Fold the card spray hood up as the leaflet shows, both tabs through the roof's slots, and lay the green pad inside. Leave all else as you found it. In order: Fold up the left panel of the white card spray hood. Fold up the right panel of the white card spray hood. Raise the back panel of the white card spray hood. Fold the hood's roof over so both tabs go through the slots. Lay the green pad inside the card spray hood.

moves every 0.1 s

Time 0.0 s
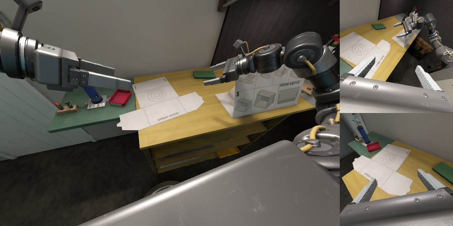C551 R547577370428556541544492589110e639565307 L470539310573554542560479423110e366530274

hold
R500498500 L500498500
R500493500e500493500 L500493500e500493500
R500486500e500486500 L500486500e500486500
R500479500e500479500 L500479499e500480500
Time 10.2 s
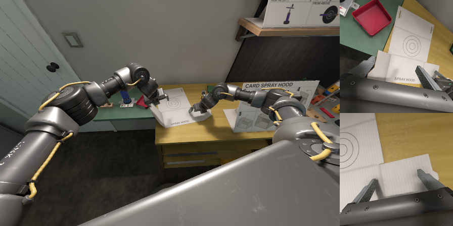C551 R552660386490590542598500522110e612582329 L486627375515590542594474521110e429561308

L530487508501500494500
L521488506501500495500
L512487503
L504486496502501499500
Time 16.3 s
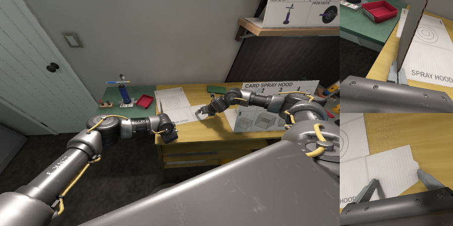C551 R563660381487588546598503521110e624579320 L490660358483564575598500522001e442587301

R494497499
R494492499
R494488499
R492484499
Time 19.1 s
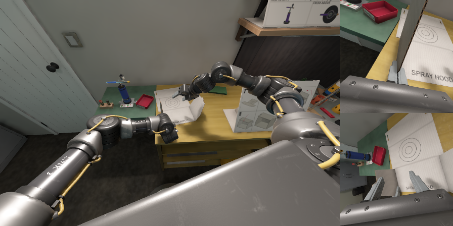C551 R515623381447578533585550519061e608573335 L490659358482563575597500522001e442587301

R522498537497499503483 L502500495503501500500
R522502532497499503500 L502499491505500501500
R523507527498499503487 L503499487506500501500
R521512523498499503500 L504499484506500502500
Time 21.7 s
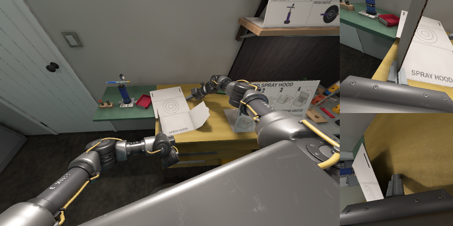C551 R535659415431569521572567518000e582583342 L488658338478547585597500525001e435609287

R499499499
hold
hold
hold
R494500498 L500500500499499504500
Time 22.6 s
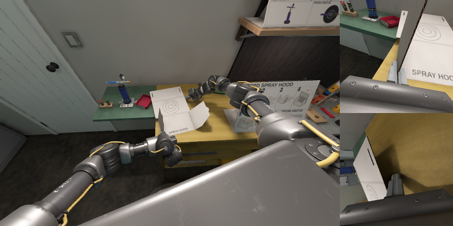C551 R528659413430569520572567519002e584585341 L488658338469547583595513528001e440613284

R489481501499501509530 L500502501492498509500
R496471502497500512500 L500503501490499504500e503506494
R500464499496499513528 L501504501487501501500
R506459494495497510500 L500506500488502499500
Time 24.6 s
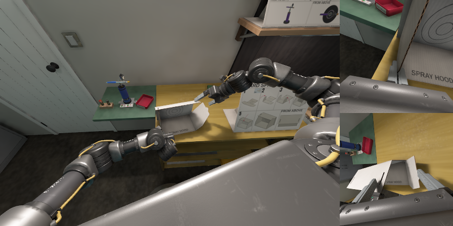C551 R550619365447582522585549522109e635561313 L488659338482563576597500523001e430612285

R512513494 L498506501
R507508498500499499500
hold
R500501501
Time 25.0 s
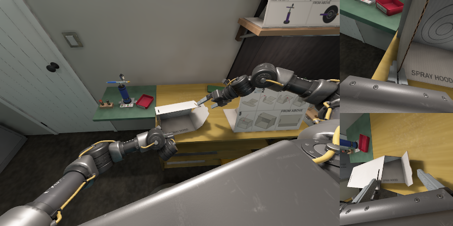C551 R553622363447582522585548523109e637560310 L488659338482564575597500523001e430612285

hold
hold
hold
R501504498500501500500
R502507496500501499500
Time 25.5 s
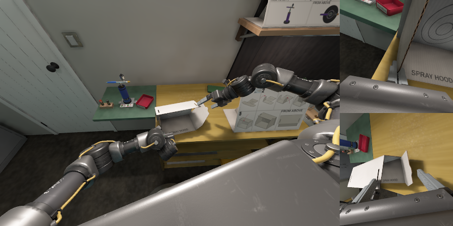C551 R553623363447582522585548522109e638560310 L488659338482564575597500524001e431612285

R503509493500502498500
R502510493500502499500
R499510493498501505500
R496510496497500510500
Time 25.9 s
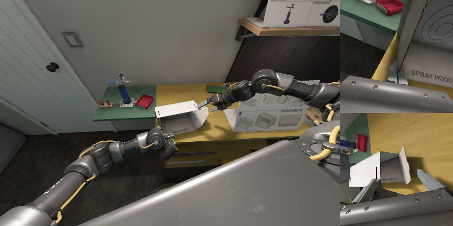C551 R554626360447582523585549520109e639561308 L488659338482564575597500524001e431612285

R493508498496500514500
R490507498497500514500
R484504497
R477501496500500502500
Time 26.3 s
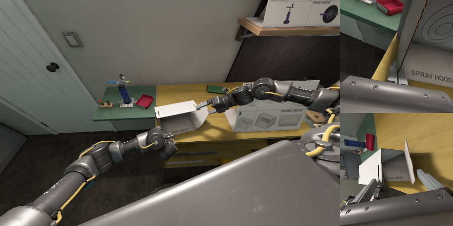C551 R549629358434573520575564518109e640562305 L488659338482564575597500524001e430612285

R472499495501500496500
R471498495501500494500
R471497494502499492500
R473497494502500491500
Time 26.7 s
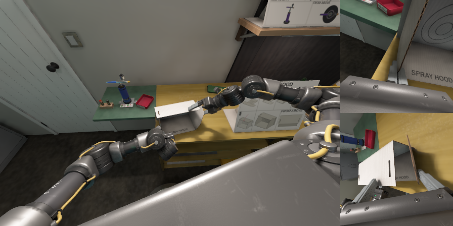C551 R539628356439576521579558519109e635566312 L488659338481564575597500524001e431612285

R476498495502500491500
R479499497502500493500
R485501498
R490501499
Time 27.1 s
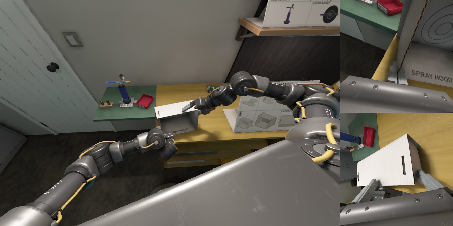C551 R531627354446581523584550520109e627569321 L488659338481564575597500525001e431613284

R495502500
R496502500
hold
hold
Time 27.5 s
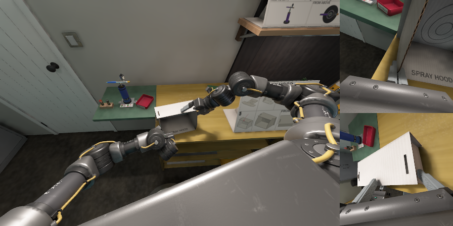C551 R529627354446581523584550520109e626570322 L488659338481564575597500525001e431613284

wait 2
R499503501
R499505501
R499507501
R500507501
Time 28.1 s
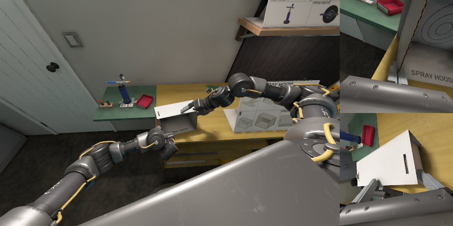C551 R529629354446581523584550520109e626571322 L488659338481564575597500525001e431613284

R500507501
R500507502
R500507502
R500507501
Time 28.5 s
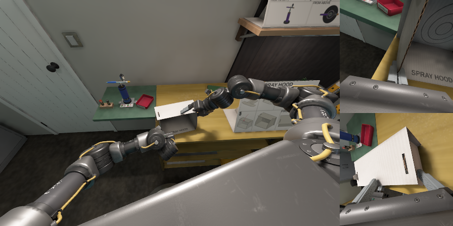C551 R529631354446581523584550520109e626572321 L488659338481564575597500525001e431613284

R500507501
R500507501
R500508502
R500508502
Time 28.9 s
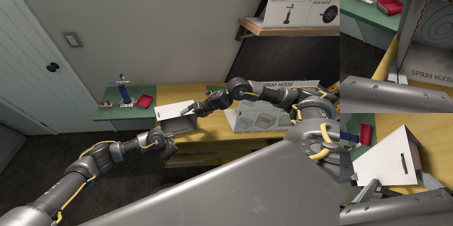C551 R529633354445581523584551521109e626573321 L488659339481564575597500525001e431613285

R500507502
hold
hold
R501502502 L499503501
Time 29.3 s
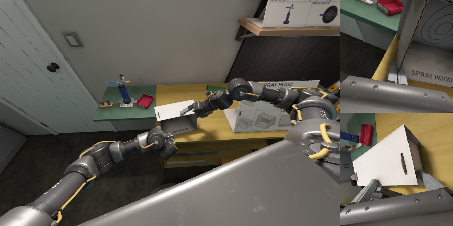C551 R529633354445580523583551521110e626573321 L488659339481564575597500525001e431612285

R502496502 L498500501499499500523
R504489503e500489503 L499499501
R506483504500501498500 L499498500499500500537
R511482508500503497500 L500497498
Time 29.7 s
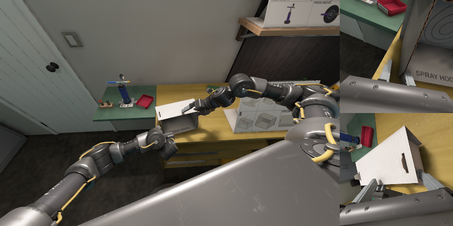C551 R531630354446581523584550520109e627570320 L488659338481564574597500525025e431613283

R515486512501505496500 L500498496
R512492511 Le493502497
R506498505 Le488499500
Le487497501
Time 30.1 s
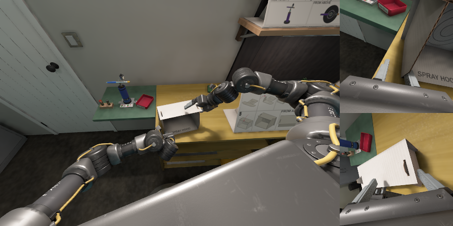C551 R535626358450583526587547517109e627567320 L488659337481564574597500525038e429614282

Le488496502
L500499500
Le491495503
R500500500
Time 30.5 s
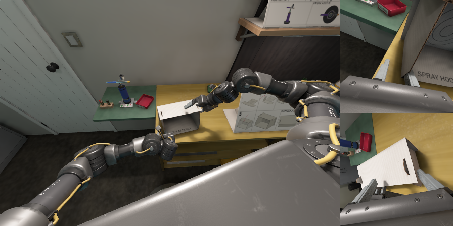C551 R535626358450583526587547517109e628567321 L488658338481564574597500525038e425613283

Le491495503
hold
Le495495504
hold
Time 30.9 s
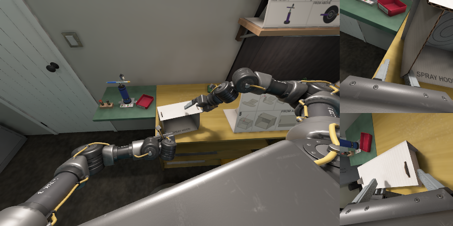C551 R535626358450583526587547517109e628567320 L488659337481564574597500525038e423612284

R506498505500502498500 L500500499500500500512
R519495516500506495500 L501499497e499497502
R531491528501510492500 L502497491499500499500e499501500
R538489533502512491500 L505494482496500498500e500508493
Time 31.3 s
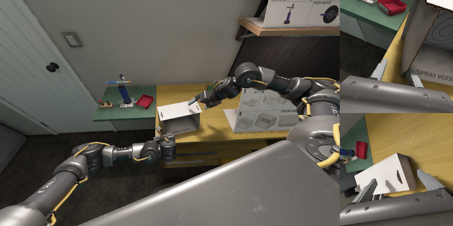C551 R542624363457585529590542510109e628565321 L488658336481565574597500525050e422611284

R538489534502513491500 L506492474493500498500e500517485
R536491535501514492500 L505490468491500498500e500520479
R532495537501514492500 L496489467490501498500e495522476
R528499540500515494500e489494511 L481486470490502498500e482521471
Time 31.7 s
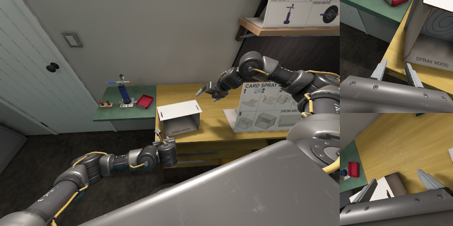C551 R557620380475589538595530492109e627561322 L488653323484575564597500524050e421618277

R523503542500516495500e487493514 L465485473490502498500e471520467
R520505545500517496500 L455483474491502498500
R518506545501516496500 L452482475491503498500
R519507546501517497500 L451481475491503499500
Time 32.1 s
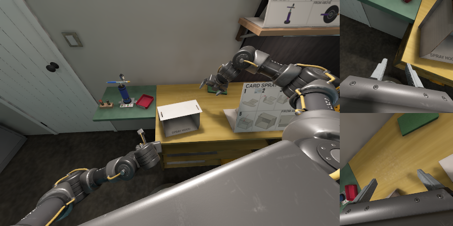C551 R566622397488590542592526470109e621560328 L472646312489583554598500520050e410626262

R517507541501515497500 L455483477491502499500
R513506531500512498500 L465487482493502499500
R508504522500508499500 L475491487495501499500e487501484
R507503517501507499500 L481492490497501500500e480490501
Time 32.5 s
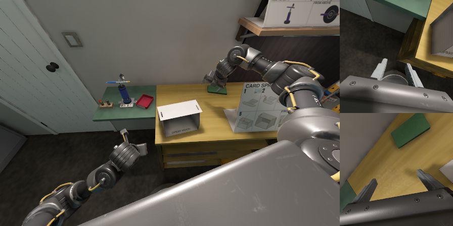C551 R571624409497591542587524457109e614561334 L459641305492588547598499518050e403630249

R506502515501506499500 L486491491498502500500e463464533
R505502512500505499500 L492492493498502499500e458439561
R503502510500504499500 L487496494497501500500e463424570
R502502507 L486499496497499501500e480445546
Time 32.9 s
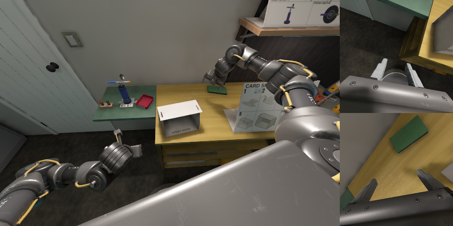C551 R573625413501590543584523451109e610561336 L454639302493589545599500515050e389610267

L489499497e491473520
Le498494504
R500499499
hold
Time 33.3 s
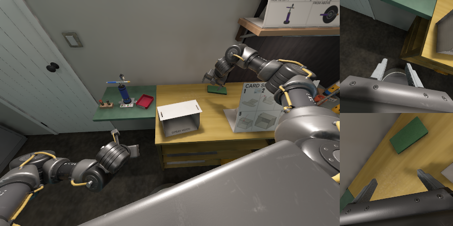C551 R573625414501590543584523451109e609561337 L452639302493590544599500516050e386603273

hold
hold
R500499499
R499499498 B502500499
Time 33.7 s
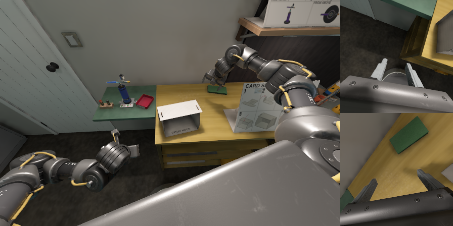C551 R573625414501590543584523451109e609561336 L452639302492590544599500516050e386603273

R500499497 L501500500 B504500498
R500500495 B506500496
R501501494 L502501502500501500500 B507500494
R501501492 L502500502 B509500493
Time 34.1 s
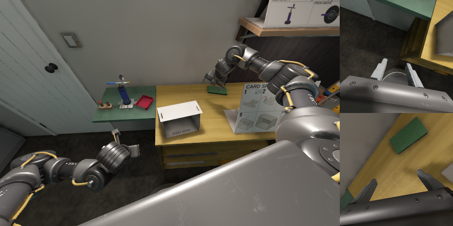C551 R574625412501590543584523451109e611561335 L453639302493590544599500516050e387603272

R501500490500499500500 L503500501 B511500492
R498500490 B513500491
R497500490500499500500 L501500501499501499500 B514500490
R496501489500499500500 B515500490
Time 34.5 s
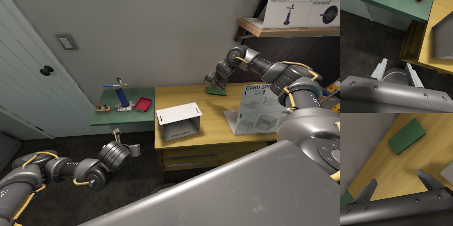C551 R573625408501590543585523452109e613561334 L453639303494590543599500515050e388604272

R496500488500498500500 L501500501 B516500490
R495500488 B517500489
R494499488500498500500 B517500488
R494500488 L501500501 B517500488
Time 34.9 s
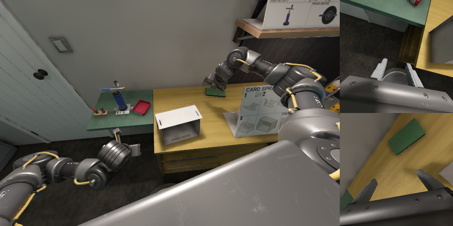C551 R571625404500590543586523454109e615561333 L454639303494590543599500515050e388604273

R495500488499498500500 B517500488
R494500487 Le500496504 B517500489
R494500488500498500500 B516500489
R493500490500498500500 B515500490
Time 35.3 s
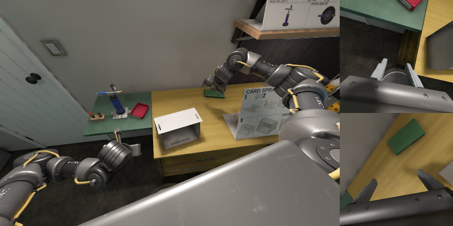C551 R569625399499590543587522456109e616562331 L454639303494590543599500515050e388603274

R494500491500498500500 L499500499 B514500490
R493499491 B513500491
R493500492500498500500 L499500499 B512500492
R493500494 L498500498 B510500494
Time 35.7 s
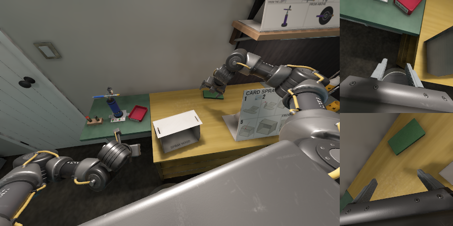C551 R566625395498590543588522458109e617562331 L454639303494590543599500515050e388603273

R493500495500498500500 B508500495
R494499496 L498499498501499500500 B506500497
R494499498500499500500 L498499498 B504500498
R495499500500499500500 L498500498500499501500
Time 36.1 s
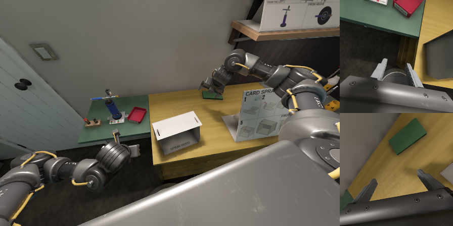C551 R563625394497590543589522459109e616562332 L453639302493590544599500516050e387603273

R496500499 L497500498
R499499498 L498500498500499500500 B500500503
L498499498 B500500505
R502499499 L498500498500499500500 B500500507
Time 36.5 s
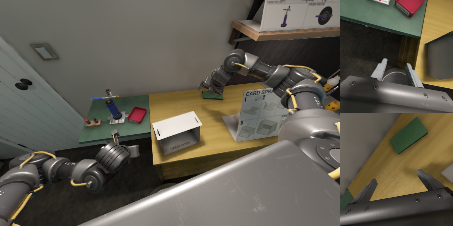C551 R563625394497590543589522460109e616562332 L452639302493590543599500517050e386603273

R503500499 L497500499500499500500 B500500508
R505500498500501500500 L497500499 B500500509
R507500497 B500500510
R510500496500502500500 L498500499500499500500 B500500511
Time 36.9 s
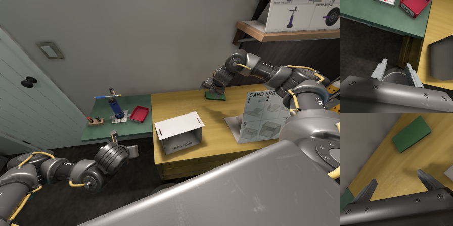C551 R565625393497590543588522459109e617562331 L451639301492590543598500518050e386602273

R512500496500502500500 L498500499 B500500512
R513500496500502500500 L498500498 B500500513
R514500495500502500500 B500500515
R516500494500503500500 L498500499500499500500 B500500516
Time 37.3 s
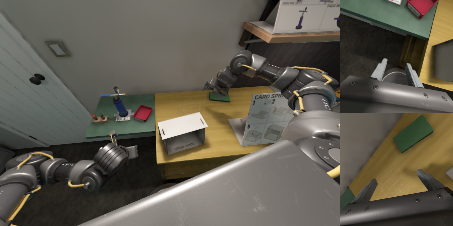C551 R571625391498590543587523456109e621562327 L450639301492590543598500518050e385602273

R517500493500503500500 L498500499 B500500518
R518500492500503500500 L498499498 B500500518
R520500491500503500500 L498499498 B500500519
R522500490500504500500 B500500520
